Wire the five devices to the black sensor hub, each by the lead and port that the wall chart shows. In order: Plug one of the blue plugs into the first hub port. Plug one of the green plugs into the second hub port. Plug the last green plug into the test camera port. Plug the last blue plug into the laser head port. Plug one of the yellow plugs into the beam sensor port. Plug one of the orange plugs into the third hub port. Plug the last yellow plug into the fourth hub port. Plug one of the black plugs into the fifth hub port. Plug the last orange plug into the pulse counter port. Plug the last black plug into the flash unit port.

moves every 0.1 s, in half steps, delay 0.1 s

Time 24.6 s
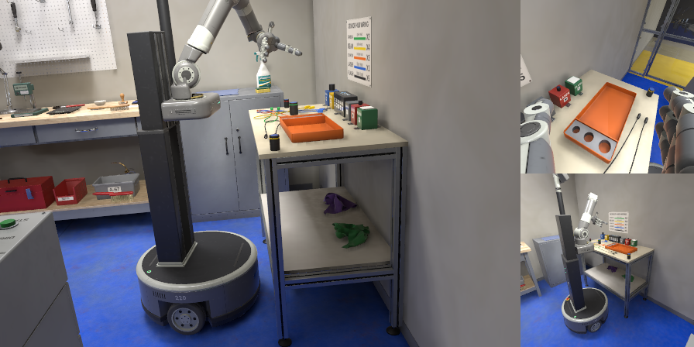C518 R522527779543536417413493452152t500408676i530590678m500590678r470590678e467459751

hold
B500500502
B500500506
B500500512
B499500518
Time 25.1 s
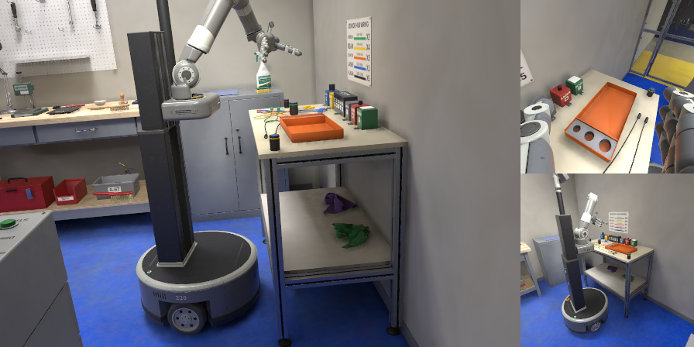C518 R522527781544536418413493451152t500408676i530590678m500590678r470590678e467459752

B499500525
B499500530
R499500501 B499500535
B499500541
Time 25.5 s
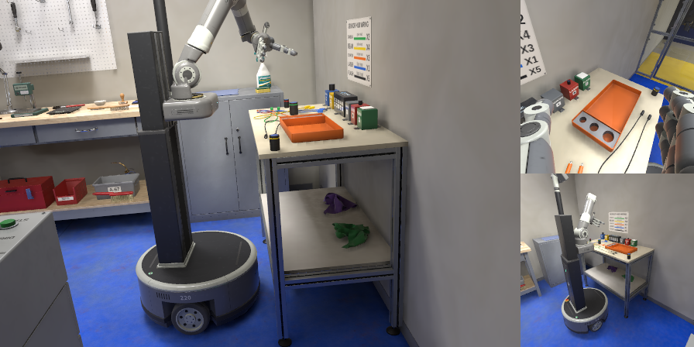C518 R517527790550536422418493444152t500408676i530590678m500590678r470590678e465459757

B499500546
B498500551
B498500555
R499500501 B499500560
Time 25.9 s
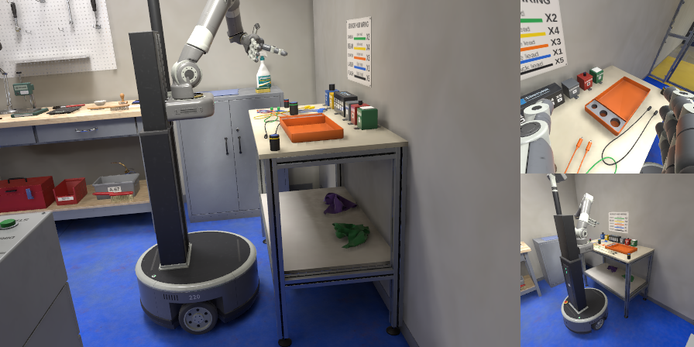C518 R507528807562536430427493432152t500408676i530590678m500590678r470590678e461459766

B498500564
B498500568
B498500571
B498500573
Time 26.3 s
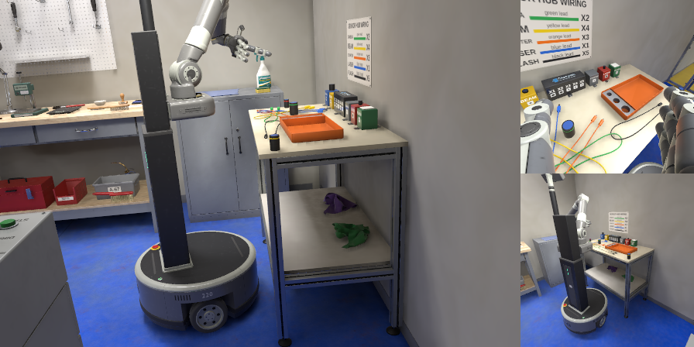C518 R490528828574536444442493419152t500408676i530590678m500590678r470590678e454459778

B498500576
B498500579
B497500581
B497500581
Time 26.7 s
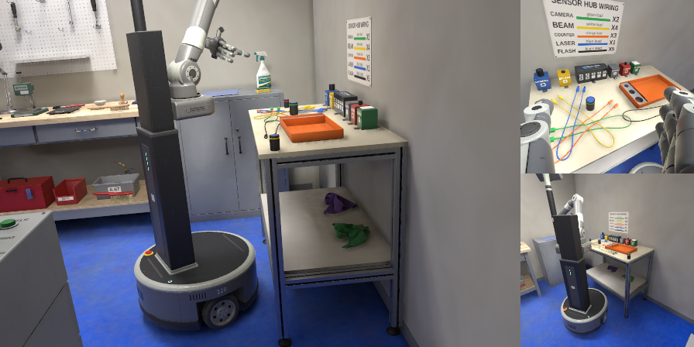C518 R465528847586536463463493407152t500408676i530590678m500590678r470590678e442459789

R499498499 B498500582
B498500584
B497500584
B497500582
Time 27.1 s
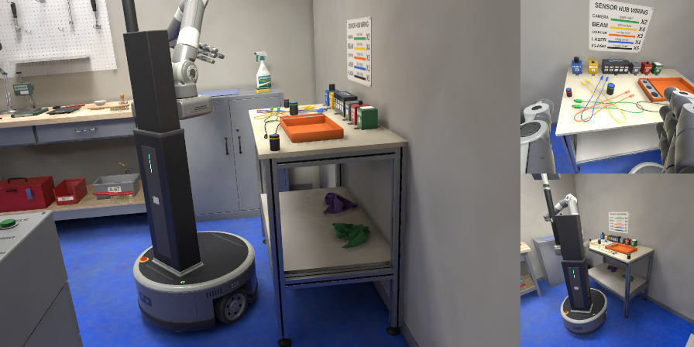C518 R434527860592536486488493401152t500408676i530590678m500590678r470590678e427459798

B498500582
B498500581
B497500579
B497500576
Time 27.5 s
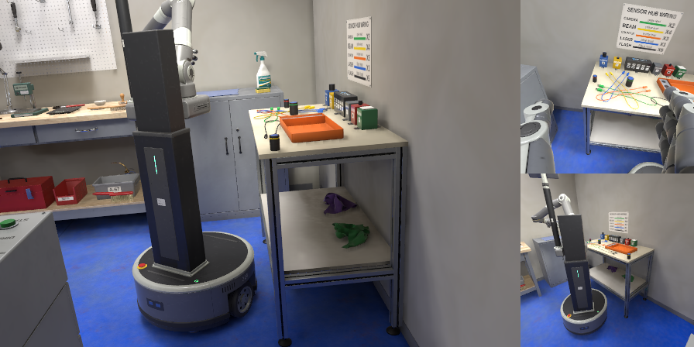C518 R402527865593536510514493401152t500408676i530590678m500590678r470590678e410459803

B498500574
B498500571
B498500568
B498500564
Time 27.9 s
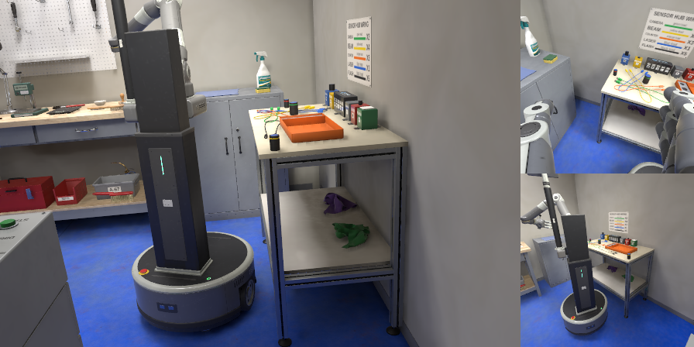C518 R372527862588536531536493407152t500408676i530590678m500590678r470590678e394459803

B498500560
R501500501 B498500555
B499500551
B499500546
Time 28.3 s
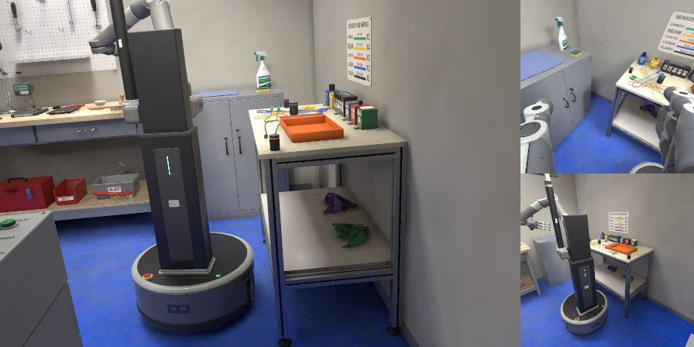C518 R349527854581536546552493415152t500408676i530590678m500590678r470590678e381459801

B498500541
R503500500 B498500536
B499500530
B500500524
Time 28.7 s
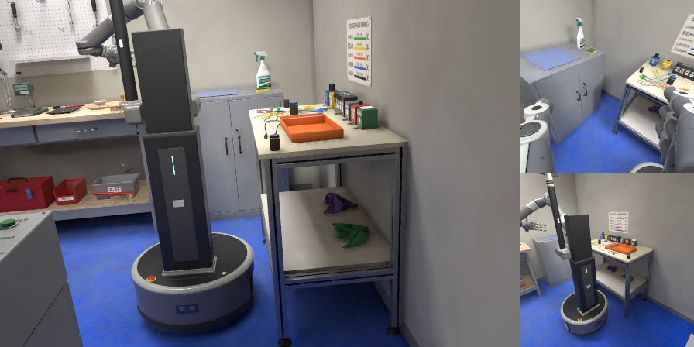C518 R335527847575536556562493422152t500408676i530590678m500590678r470590678e372459798

B500500518
B499500512
R503500500 B499500507
B504500501
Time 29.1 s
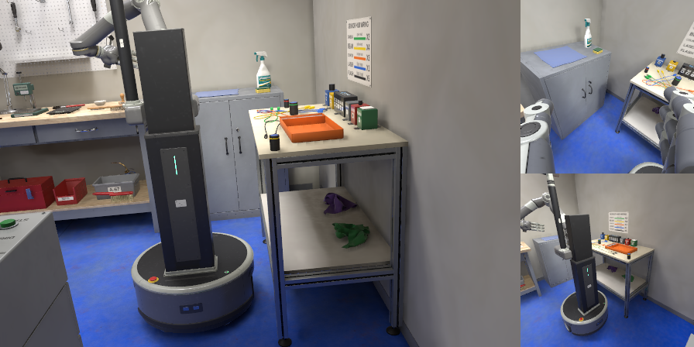C518 R330527844572536560566493425152t500408676i530590678m500590678r470590678e369459796

B515500493
B529500484
B542499478
B551499473
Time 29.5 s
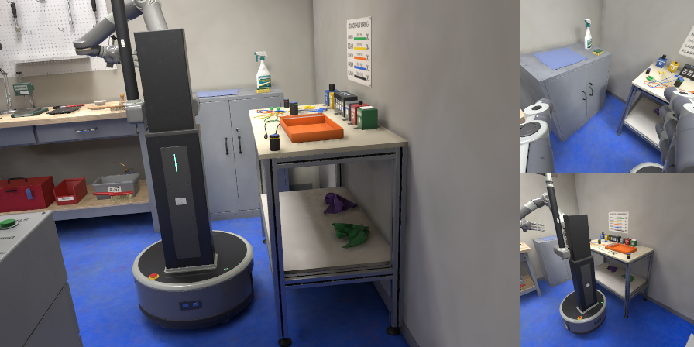C518 R332527854573536558564493424152t500408676i530590678m500590678r470590678e369459803

R501500504 B554498473
B553498473
B548499478
B539499483
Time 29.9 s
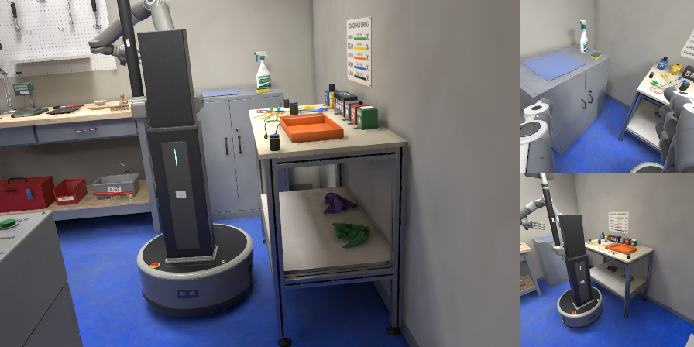C518 R342528884578536551557493418152t500408676i530590678m500590678r470590678e374459828

B526499488
R500498494 B511500495
B501500496
B499500489
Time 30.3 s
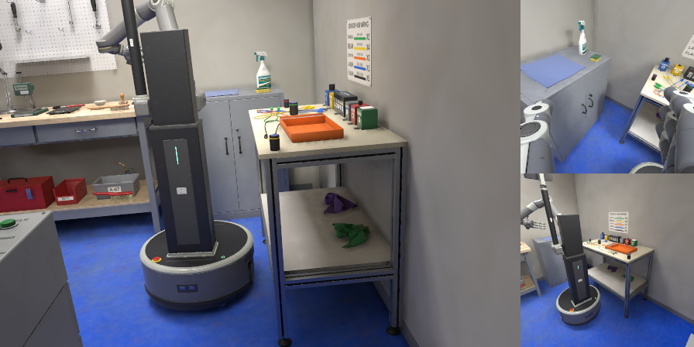C518 R346528895579536549554493416152t500408676i530590678m500590678r470590678e377459841

B500500479
B501500470
R504500502 B501500462
B501500455
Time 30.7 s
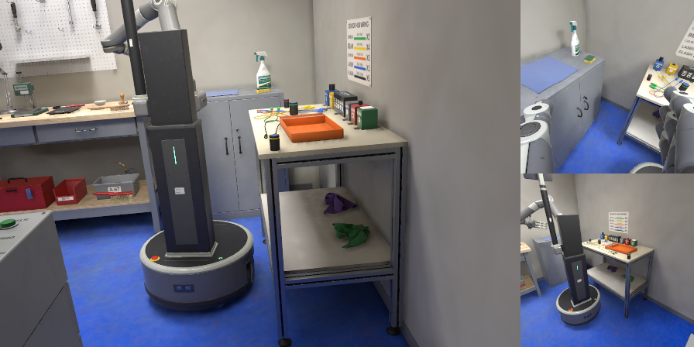C518 R354527898583536543548493413152t500408676i530590678m500590678r470590678e381459842

B501500448
B501500442
B501500436
B502500431
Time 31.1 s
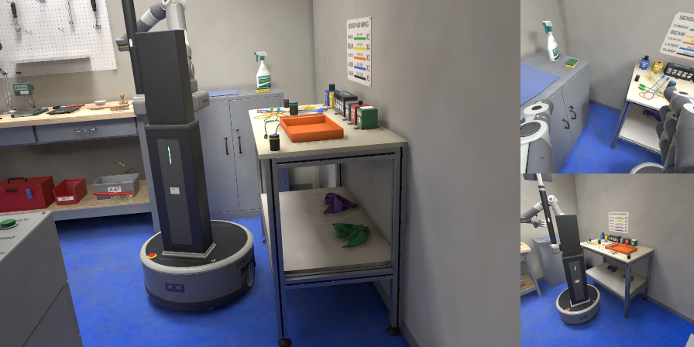C518 R376527903589536529533493406152t500408676i530590678m500590678r470590678e392459844

B502500428
B502500424
R501500499 B501500421
B501500420
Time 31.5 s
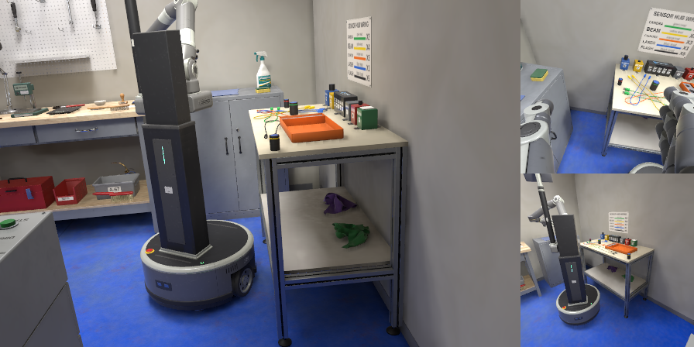C518 R406527905593536507511493401152t500408676i530590678m500590678r470590678e408459844

B502500421
B502500421
B502500422
B502500425
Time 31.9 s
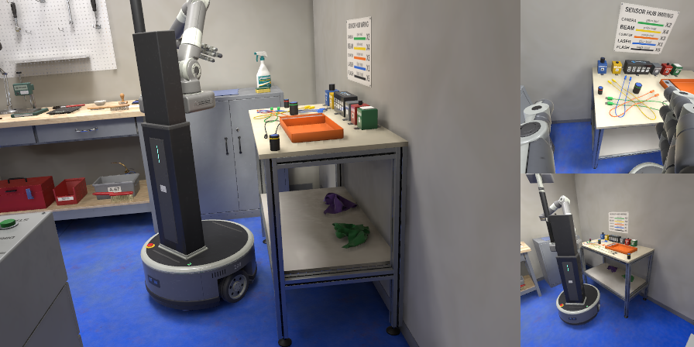C518 R437528899592536484486493401152t500408676i530590678m500590678r470590678e424459839

B502500428
B502500432
B502500437
B501500444
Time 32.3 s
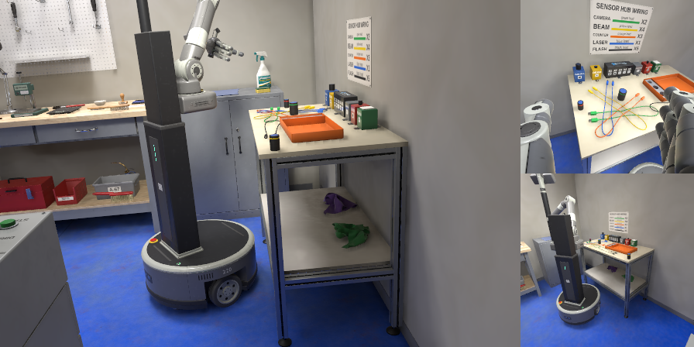C518 R464528888586536465465493407152t500408676i530590678m500590678r470590678e438459832

B501500450
R497498500 B501500457
B501500465
B501500473
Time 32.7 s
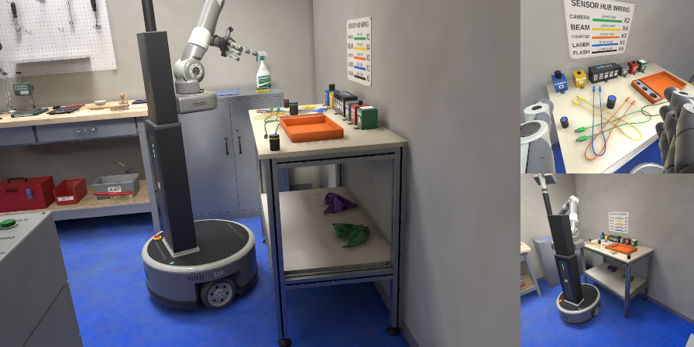C518 R479527877580536452451493413152t500408676i530590678m500590678r470590678e446459825

R499500501 B500500481
B500500490
R497500500
hold
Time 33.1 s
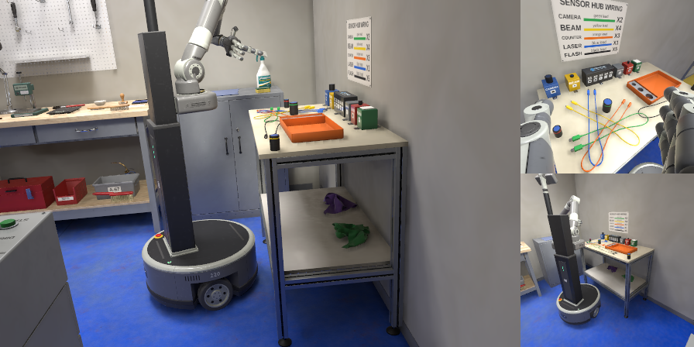C518 R484527873578536448447493415152t500408676i530590678m500590678r470590678e449459822

hold
hold
R500508500e500508500
R500522500e500522500
R500536500e500536500
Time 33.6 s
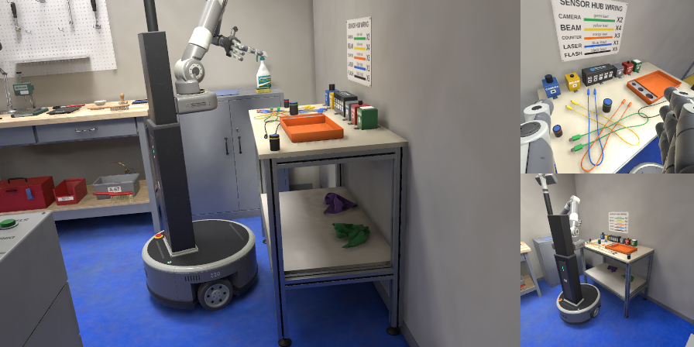C518 R484528873578536449447493415152t500408676i530590678m500590678r470590678e449460822

R500546500e503544503
R500552500e506546503
R501548499e503544503
R501542499e500540500
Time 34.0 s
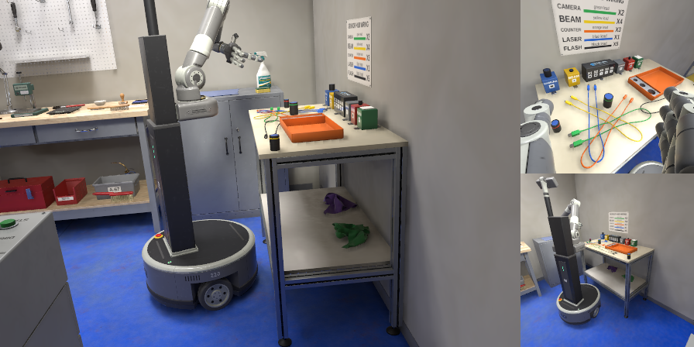C518 R484538873578536448447493415152t500408676i530590678m500590678r470590678e450469823

R501536499e499538499
R500536500e500538497
R500536500e499538499
R500526500e495534494
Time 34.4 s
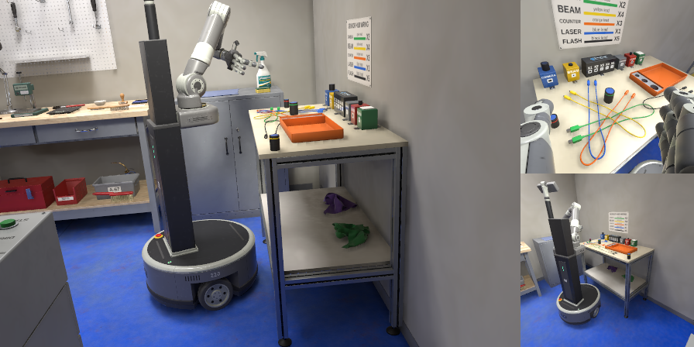C518 R484547873578536449447493415152t500408676i530590678m500590678r470590678e450478823

R499512499e495520494
hold
hold
hold
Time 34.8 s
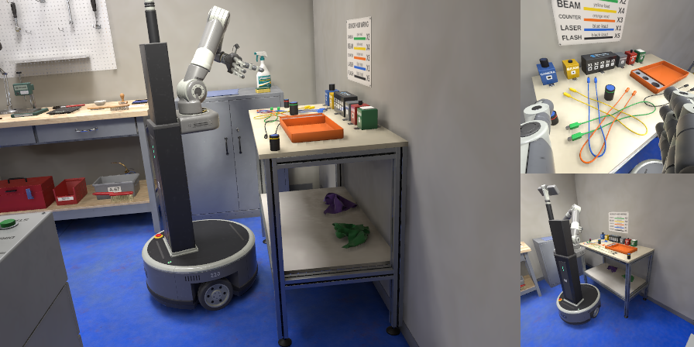C518 R484551873578536449447493415152t500408676i530590678m500590678r470590678e449482822

hold
hold
R501500499
R504500496497500503500
R507500493494500505500
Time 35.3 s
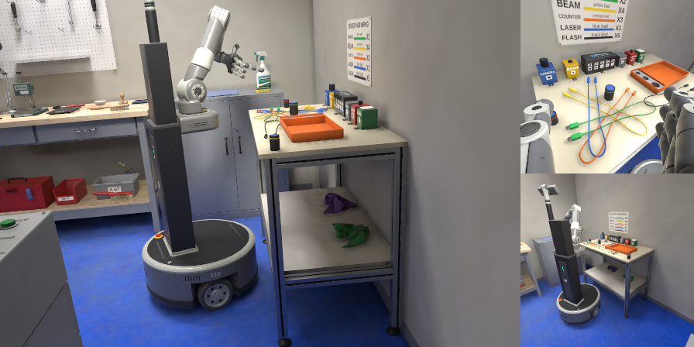C518 R484551873578536448447492415152t500408676i530590678m500590678r470590678e449482822

R510500491490498507500
R513500485487498509500
R515500481484498512500e492492488
R519500477482498513500e489490488
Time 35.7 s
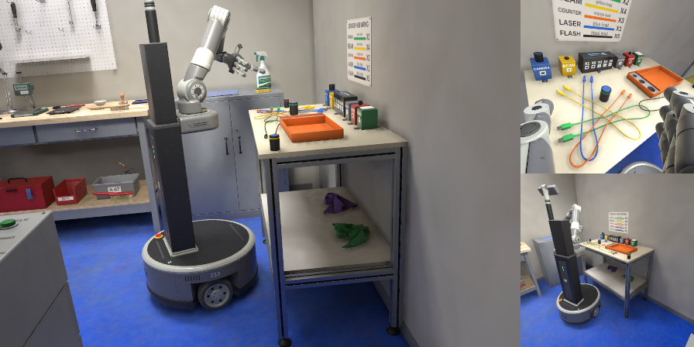C518 R487551870576536446449482416152t500408676i530590678m500590678r470590678e449482820

R521502473481498518500e492488486
R524504470478496523500e494488481
R525504466476496525500e492490480
R526504460476496527500e490488477
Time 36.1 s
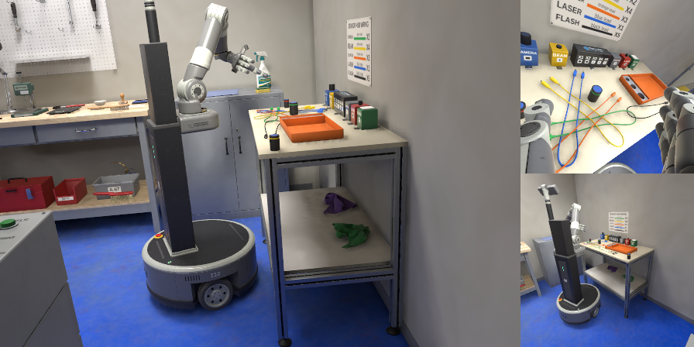C518 R492552864572538442456460420152t500408676i530590678m500590678r470590678e447479817

R527508456476496530500e488486475
R526510454476494533500e487486477
R525512453477494537500e485486475
R523514449480494540500e484486474
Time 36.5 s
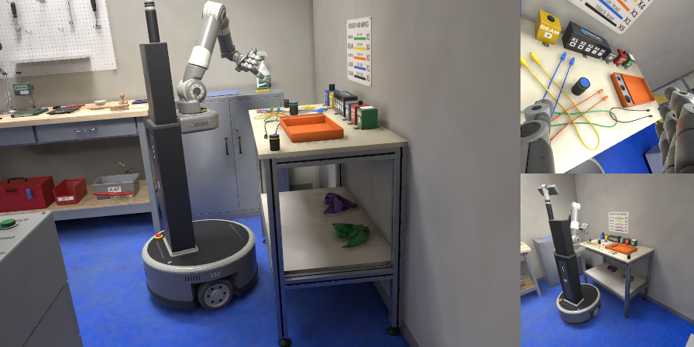C518 R497554854564543436472436428152t500408676i530590678m500590678r470590678e445477812

R522518447481492542500e481486474
R518522446484492545500e478486474
R515524445488490546500e477486472
R514524444493488545500e474486469
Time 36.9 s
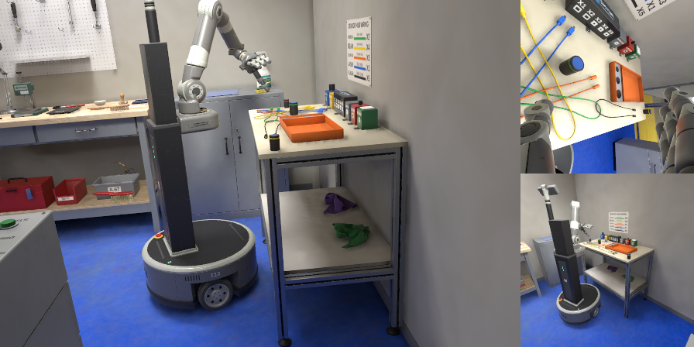C518 R502559842552553433500422438152t500408676i530590678m500590678r470590678e441474807

R511526447497488547500e473486471
R508528449502488547500e471488472
R506528454507486546500e467488470
R503526456511482541500e464488473
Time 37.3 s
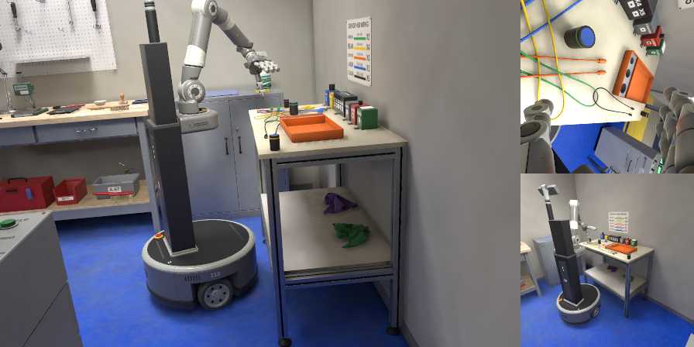C518 R504565830537568436534427441152t500408676i530590678m500590678r470590678e435471800

R504524461517482536500e463488472
R507522466521482532500e461488473
R510520472524478529500
R511514479529478522500
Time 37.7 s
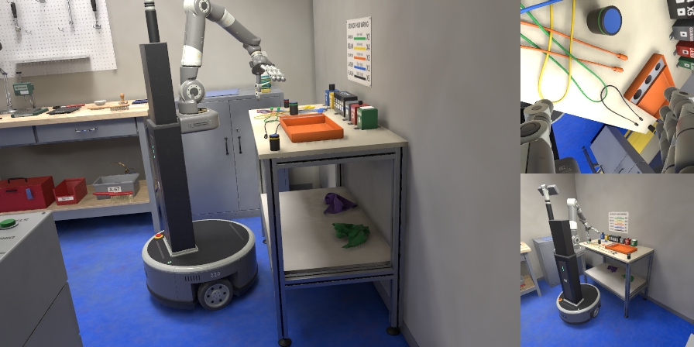C518 R505571822524584451561448441152t500408676i530590678m500590678r470590678e428468794

R515508481531478515500
R522502482532478508500
R529494487533478500500
R529488490531480493500
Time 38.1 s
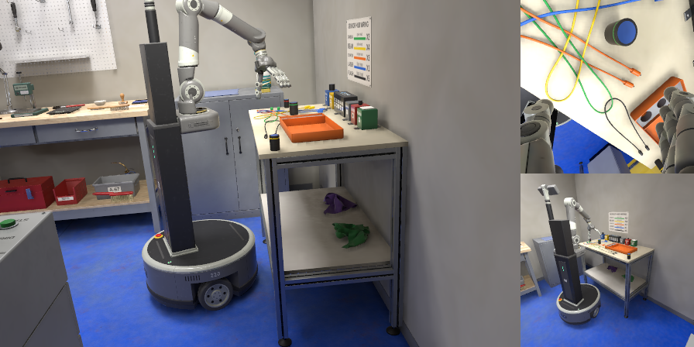C518 R509573819521595475576468443152t500408676i530590678m500590678r470590678e419467789

R521488499530486491500
R508496514531494493500
R500502527530500494500
R494502532530504494500
